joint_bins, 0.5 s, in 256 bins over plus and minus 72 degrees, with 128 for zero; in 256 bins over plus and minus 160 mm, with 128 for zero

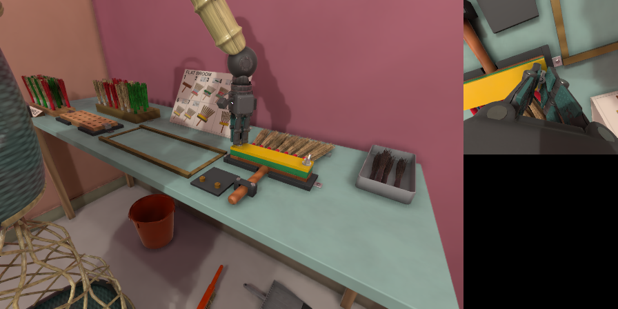R joints 141 -14 -14 114 37 -34 170, 675 -246 83, 0 1 -100, 41 91 1, 12. Torso joints 621. Base. Camera 175 -690 355, 65 62 -45, 70 -72 2

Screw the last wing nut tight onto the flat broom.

128 128 128 128 128 128 128 114 128 128 128 128
